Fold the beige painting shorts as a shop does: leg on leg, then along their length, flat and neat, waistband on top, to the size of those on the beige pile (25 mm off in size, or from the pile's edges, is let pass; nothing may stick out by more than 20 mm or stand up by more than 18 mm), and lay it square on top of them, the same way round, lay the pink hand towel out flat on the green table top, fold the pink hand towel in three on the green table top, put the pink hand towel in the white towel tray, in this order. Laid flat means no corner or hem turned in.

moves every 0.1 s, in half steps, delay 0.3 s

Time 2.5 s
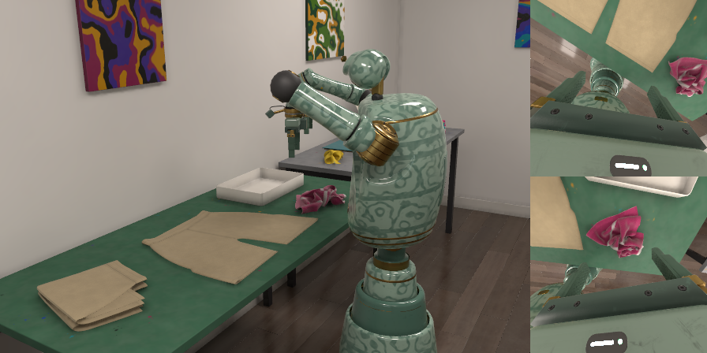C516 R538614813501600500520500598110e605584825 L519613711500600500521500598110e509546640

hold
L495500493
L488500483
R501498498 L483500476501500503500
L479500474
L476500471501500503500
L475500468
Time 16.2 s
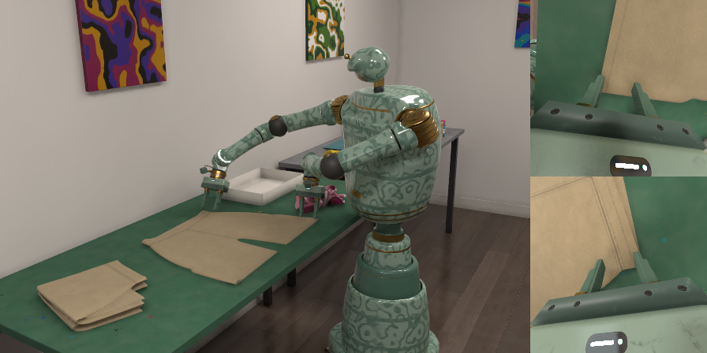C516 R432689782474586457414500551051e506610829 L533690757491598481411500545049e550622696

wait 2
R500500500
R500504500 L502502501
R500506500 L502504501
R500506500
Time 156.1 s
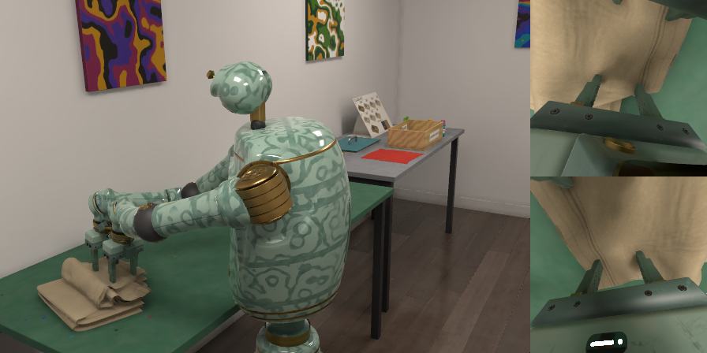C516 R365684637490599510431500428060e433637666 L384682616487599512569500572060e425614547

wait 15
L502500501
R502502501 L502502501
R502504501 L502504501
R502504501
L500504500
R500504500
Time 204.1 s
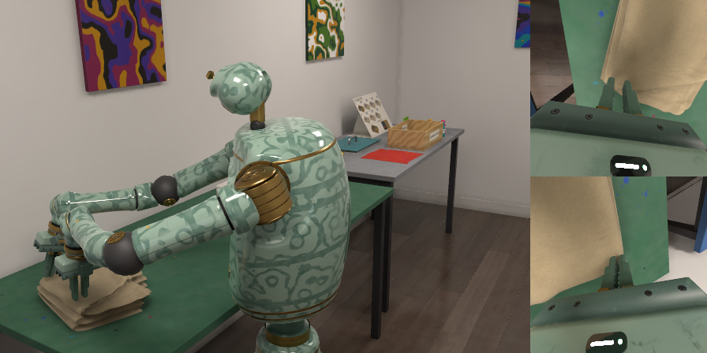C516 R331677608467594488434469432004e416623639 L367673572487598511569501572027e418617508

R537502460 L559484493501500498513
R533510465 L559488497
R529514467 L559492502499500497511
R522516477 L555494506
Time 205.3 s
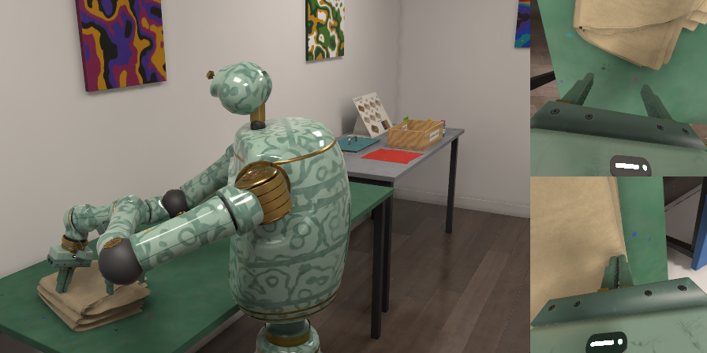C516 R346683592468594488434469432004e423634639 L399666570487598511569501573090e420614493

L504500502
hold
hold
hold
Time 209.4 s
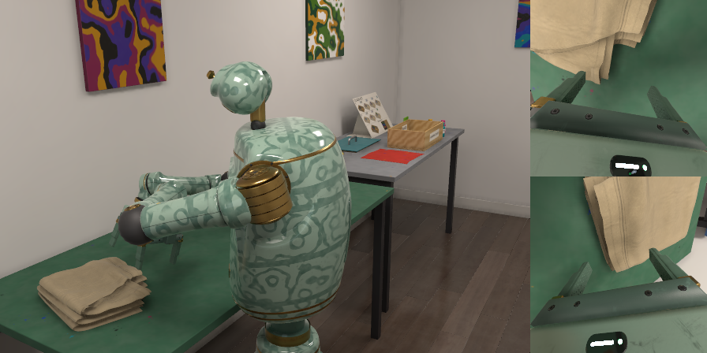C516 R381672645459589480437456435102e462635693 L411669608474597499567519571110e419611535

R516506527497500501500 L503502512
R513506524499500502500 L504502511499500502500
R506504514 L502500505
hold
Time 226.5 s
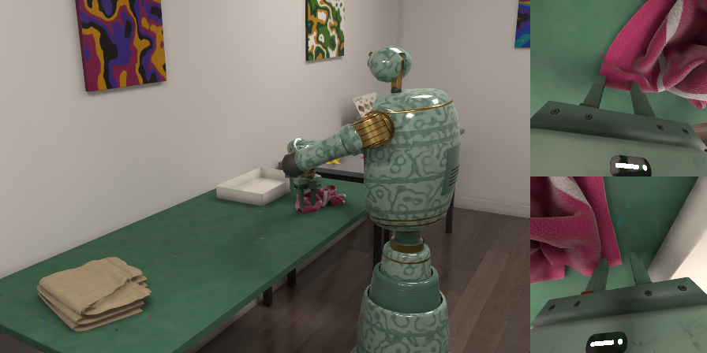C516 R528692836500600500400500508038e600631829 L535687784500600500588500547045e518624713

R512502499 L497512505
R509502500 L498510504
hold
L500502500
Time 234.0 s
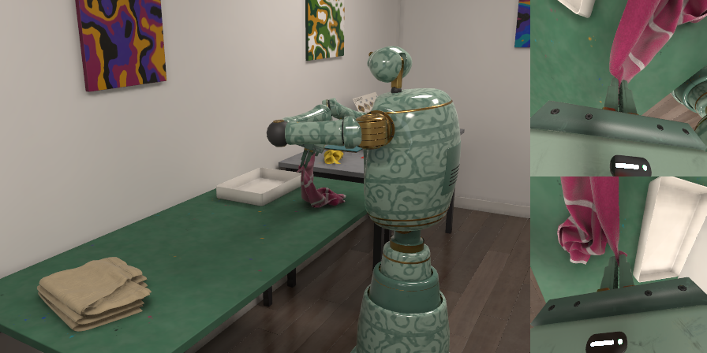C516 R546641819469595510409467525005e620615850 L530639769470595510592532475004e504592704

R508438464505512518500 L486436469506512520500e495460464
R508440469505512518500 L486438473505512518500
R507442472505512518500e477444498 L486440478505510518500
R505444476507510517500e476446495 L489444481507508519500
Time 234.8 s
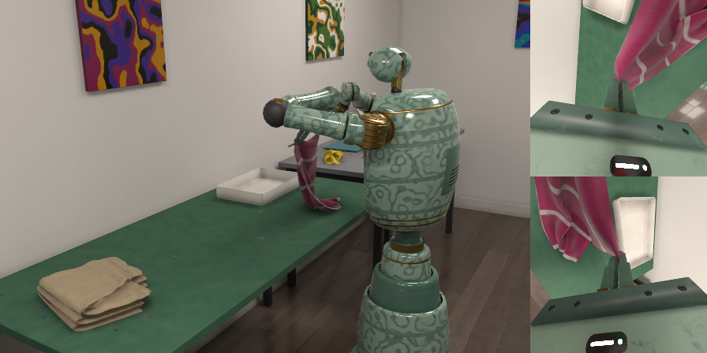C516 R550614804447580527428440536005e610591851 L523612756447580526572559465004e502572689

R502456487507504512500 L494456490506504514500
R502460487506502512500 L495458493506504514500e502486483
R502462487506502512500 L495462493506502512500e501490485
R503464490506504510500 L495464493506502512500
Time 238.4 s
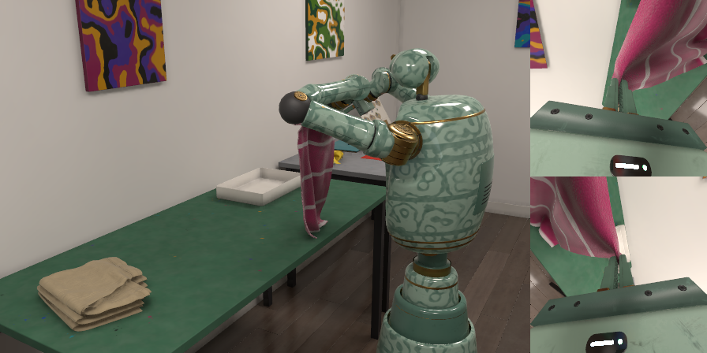C516 R560586743430557543451418530005e615559792 L528584698430557543549582470004e514560626

B476526500
B479523499
B483519499
B487514500
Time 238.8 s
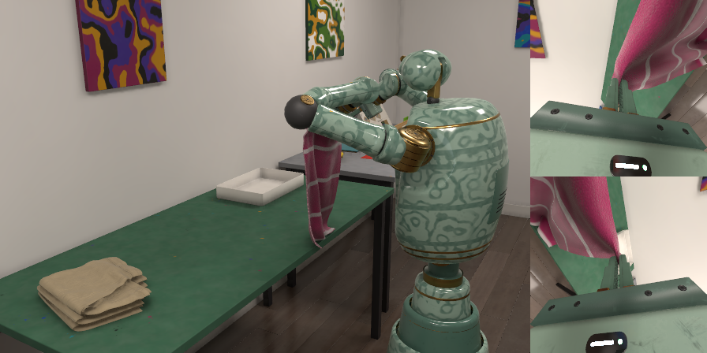C516 R563586725430557543451418530005e619559773 L531584679430557543549582470004e517560607

B491509500
B496504500
hold
hold
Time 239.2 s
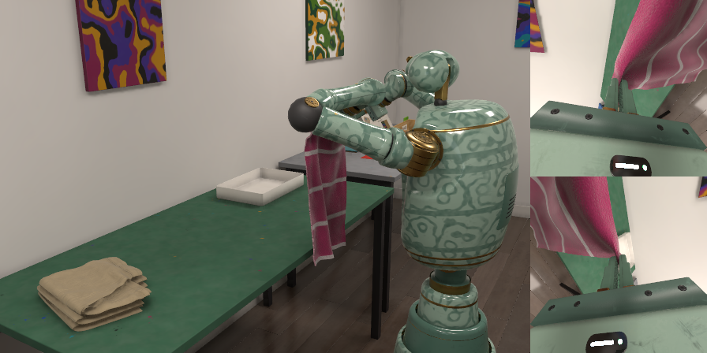C516 R565586715430557544451418530005e621559762 L533584669430557543549582470004e519560596

hold
hold
hold
hold
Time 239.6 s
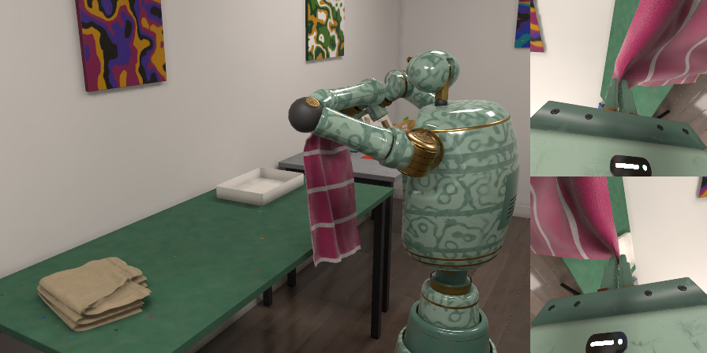C516 R565586715430557543451418530005e621559760 L533584669430558543549582470004e520560595

hold
hold
hold
hold
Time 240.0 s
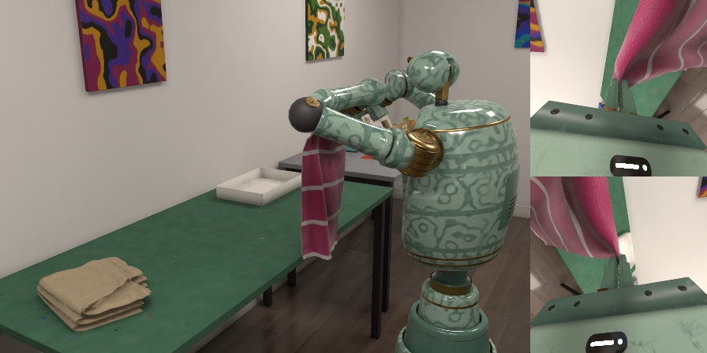C516 R565586714430557543451418530005e621559760 L533584668430557543549582470004e520560595

hold
hold
hold
hold
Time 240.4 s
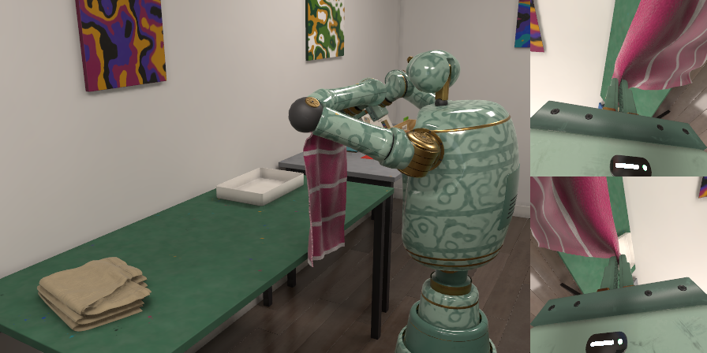C516 R565586714430557543451418530005e621559760 L533584668430557543549582470004e520560595

hold
hold
hold
hold
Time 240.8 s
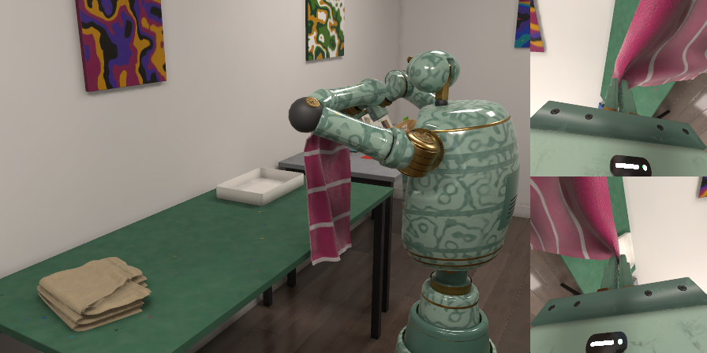C516 R565586714430557543451418530005e621559760 L533584668430557543549582470004e520560595

hold
hold
hold
hold
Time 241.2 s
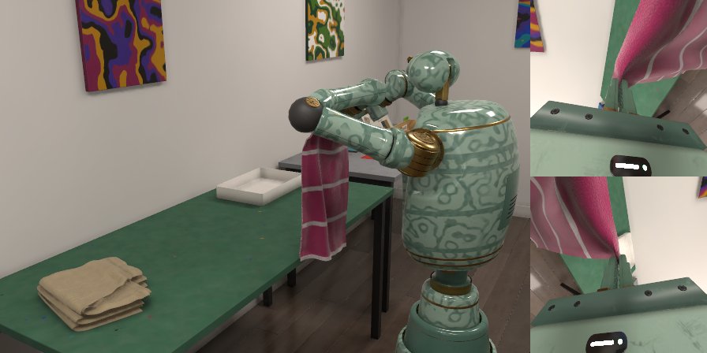C516 R565586714430557543451418530005e621559760 L533584668430557543549582470004e520560595

hold
hold
hold
hold
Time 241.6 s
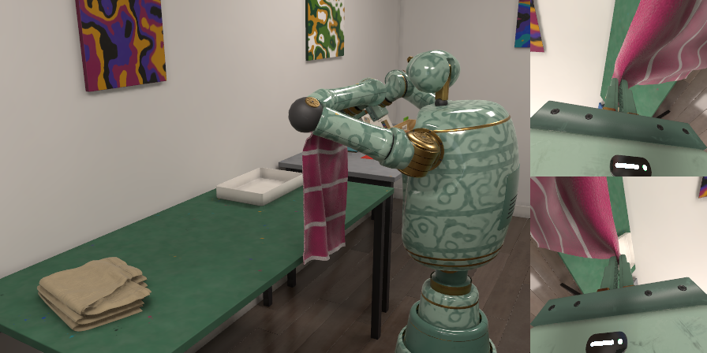C516 R565586714430557543451418530005e621559760 L533584668430557543549582470004e520560595

hold
hold
hold
hold
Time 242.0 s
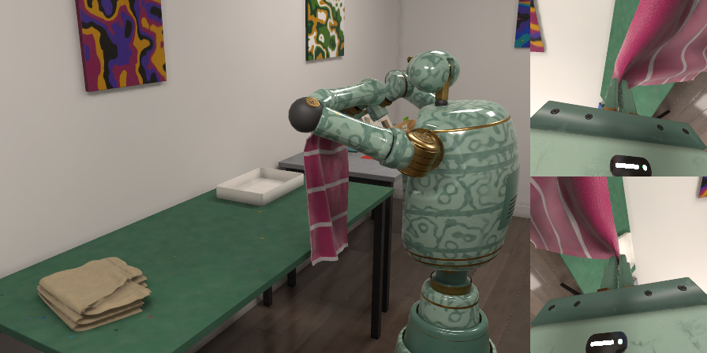C516 R565586714430557543451418530005e621559760 L533584668430557543549582470004e520560595

hold
hold
hold
hold
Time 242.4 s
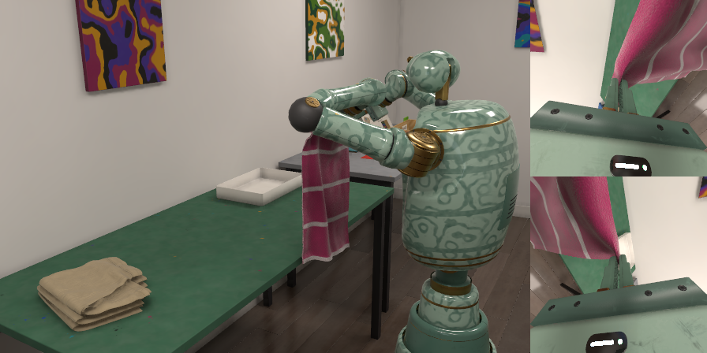C516 R565586714430557543451418530005e621559760 L533584668430557543549582470004e520560595

hold
hold
hold
hold
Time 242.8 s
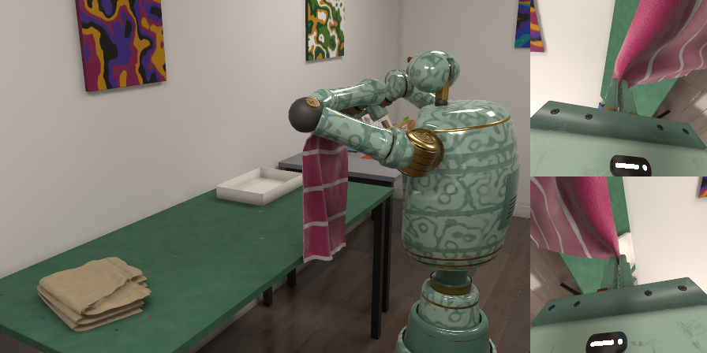C516 R565586714430557543451418530005e621559760 L533584668430557543549582470004e520560595

hold
hold
hold
hold
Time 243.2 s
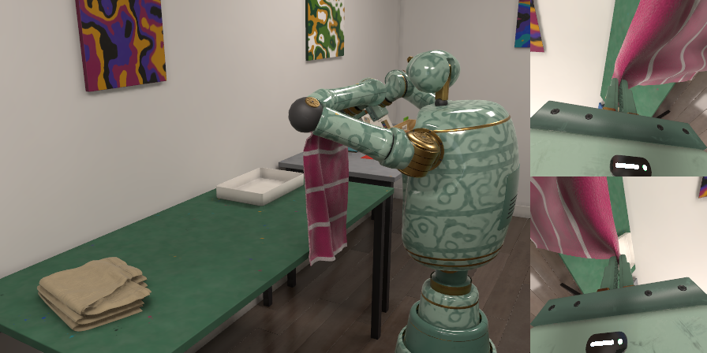C516 R565586714430557543451418530005e621559760 L533584668430557543549582470004e520560595

hold
hold
hold
hold
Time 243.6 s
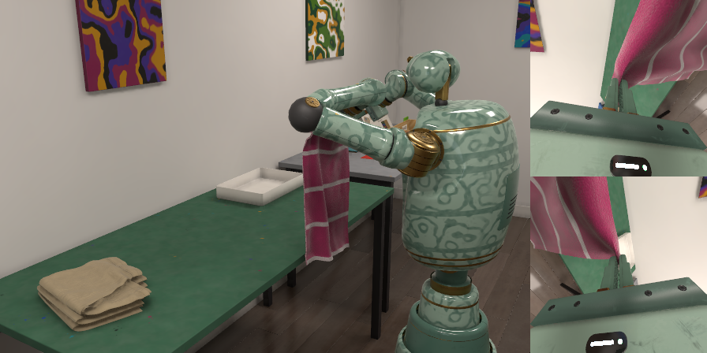C516 R565586714430557543451418530005e621559760 L533584668430557543549582470004e520560595

hold
hold
hold
hold
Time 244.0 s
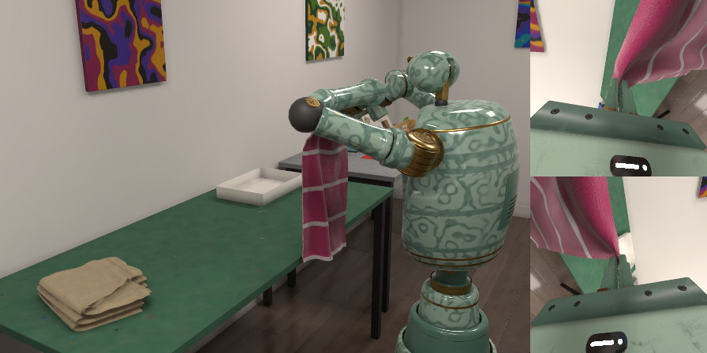C516 R565586714430557543451418530005e621559760 L533584668430557543549582470004e520560595

hold
hold
hold
hold
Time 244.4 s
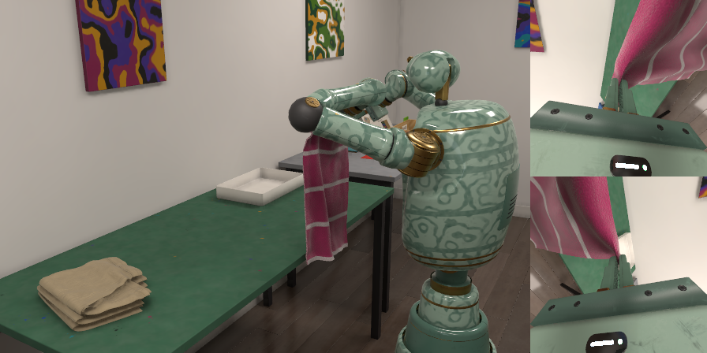C516 R565586714430557543451418530005e621559760 L533584668430557543549582470004e520560595

hold
hold
hold
hold
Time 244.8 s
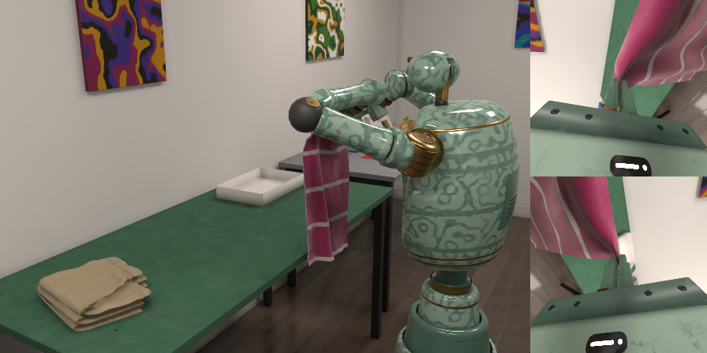C516 R565586714430557543451418530005e621559760 L533584668430557543549582470004e520560595

hold
hold
hold
hold
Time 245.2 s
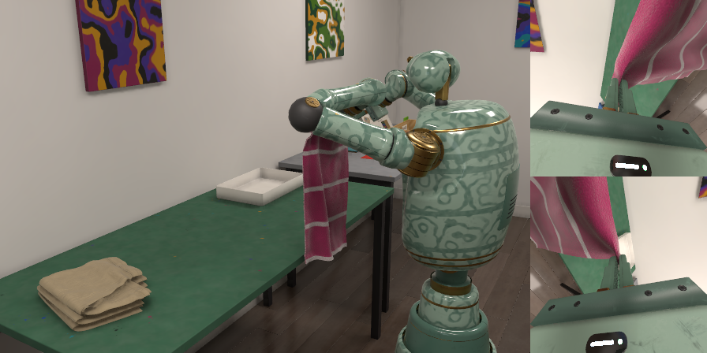C516 R565586714430557543451418530005e621559760 L533584668430557543549582470004e520560595

hold
R500508500499500497500 L500508500499500497500
R498518499496500494500 L498518499498500495500
R497522501495500493500 L496524498496500494500
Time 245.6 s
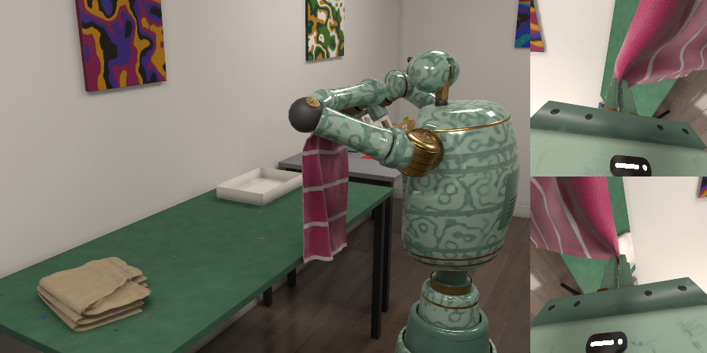C516 R565586714430557543451418530005e621559760 L533584668430557543549582470004e520560595

R497524501496500494500 L496524498495500493500
R497524501496500494500 L498524499495500493500
R497524501495500493500 L499526497496500494500
R497526501495500493500 L496528498495500493500
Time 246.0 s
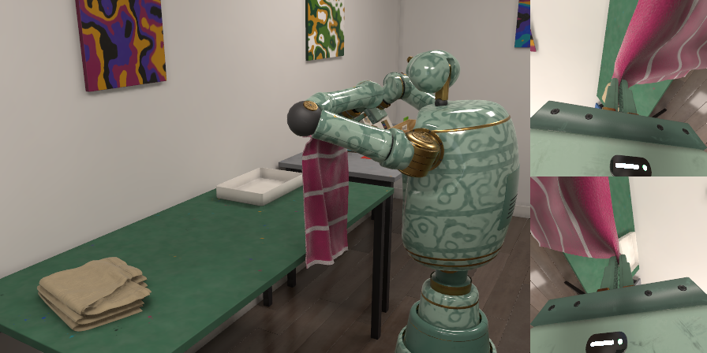C516 R565590715433561542448421532005e620561761 L532588668433561541552579468004e519562594

R497528501495500491500 L496528498495500491500
R497530501494500490500e491530505 L496530498494500490500
R497532501494500490500e491536505 L498532499494502490500
R497534501494500490500 L498536499494500488500
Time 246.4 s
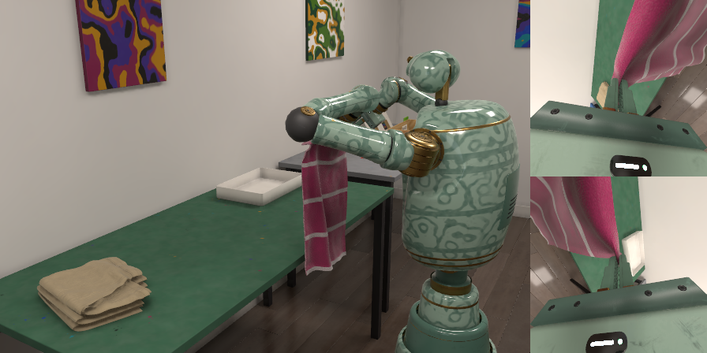C516 R564596715436566540444425535005e619565762 L532594668436567539557575465004e517566594

R497536501494500490500 L496538498494500488500e494534499
R497538501495500493500 L496538498495500491500e493540501
R497542501496500494500 L497540501496500494500
R496544503496500494500 L497544501495500496500
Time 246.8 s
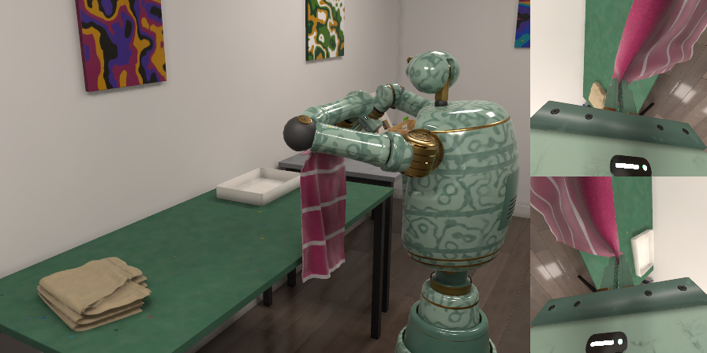C516 R563603715442573536438432538005e617572763 L531602668442573536562568462004e516572594

R496546503496500494500 L497546501496500494500
R496548503496500494500 L497548501496500494500
R496550503496500494500e499556502 L497550501495500493500
R496552503496500494500 L496552503495500493500
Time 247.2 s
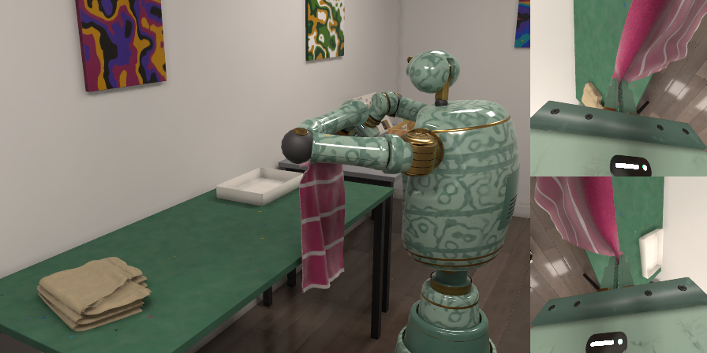C516 R562613716446577534435436541005e616580764 L530611668445577534565564460004e515580594

R496554505496500494500 L496556503496500494500
R496556505495500493500 L495558502496500494500e503558495
R496558505496500494500 L495558502495500493500
R494560504495500496500 L495560502496502494500
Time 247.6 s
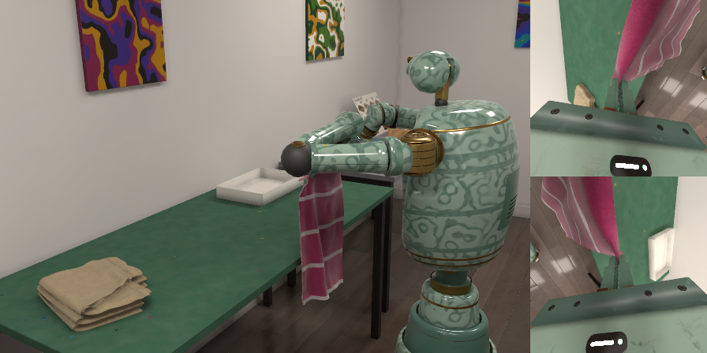C516 R561625716450581531431441542005e616592764 L529623669449581531569559458004e514590594

R493560505497500496500e514566494 L494562504498502495500
R491562505497500496500 L494562504498500495500
R491562505497500496500 L493562505497500496500
R490562506497500496500 L490562506497500496500
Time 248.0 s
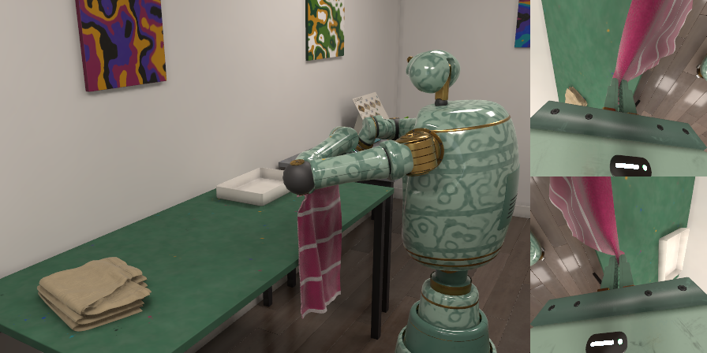C516 R560638718454584529429446544005e618604764 L527637670454584529571555456004e515602593

R488560507497500496500 L488560506497500496500
R484556510 L485556508497500496500
R481554513499500497500 L481554511497500496500
R474552517 L475554515
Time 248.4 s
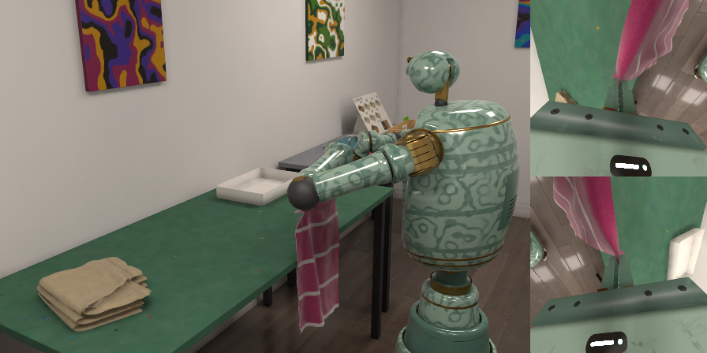C516 R557653719457586527427449545005e622618762 L525651671456586527573551455004e518613592

R469550518498500499500 L469552518499500497500
R465546521496500498500 L465548521
R463542522 L463542522499500497500
R460534523 L463534522
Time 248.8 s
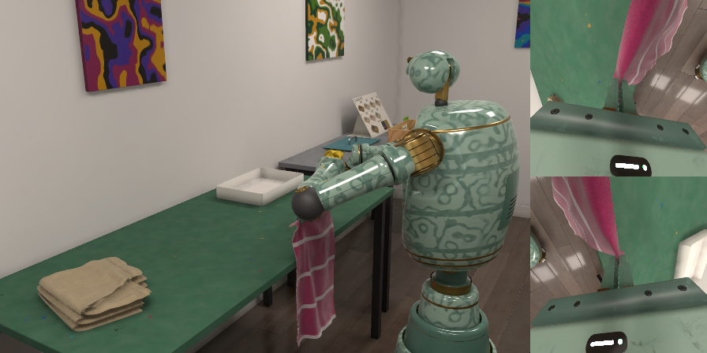C516 R552665722459587526426451546005e625625759 L520664675458587525574549454004e520620591

R460526523498500499500 L463526522501500498500
R463520522 L463520522499500497500
R465514523498500499500 L463514522499500497500
R465510521 L465510523
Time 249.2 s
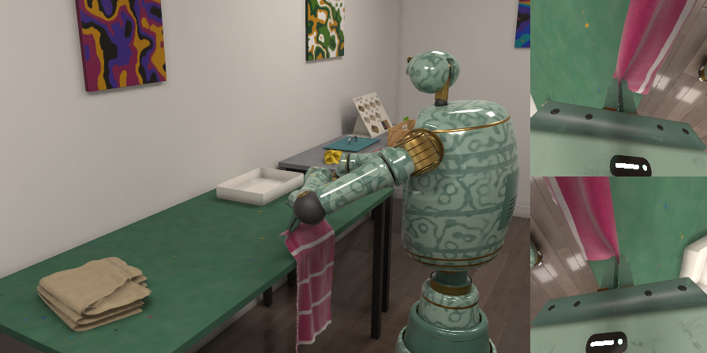C516 R544675727460588525425452547005e624629757 L511673680459588524575547454004e522624594

R465508521 L465510521501500498500
R466508519499500497500 L466508519499500497500
R466508519 L469508518
R469506518 L469508518
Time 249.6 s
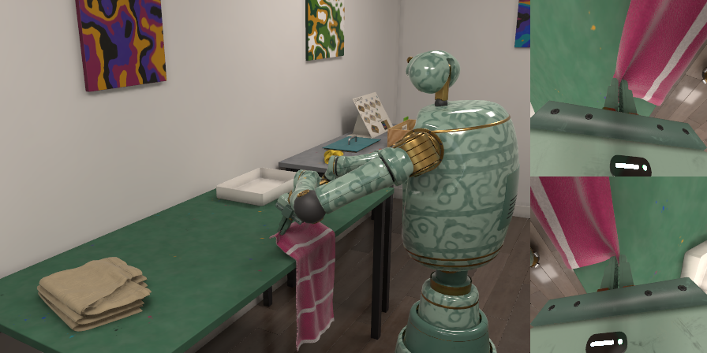C516 R536678732461589524425454547005e621629755 L503677685461589524576546453004e522625598

R472504517 L471506519498500499500
R472504517500500500500 L472504517
R472504517498500499500 L474502517501500498500
R474502517 L473502514501500498500
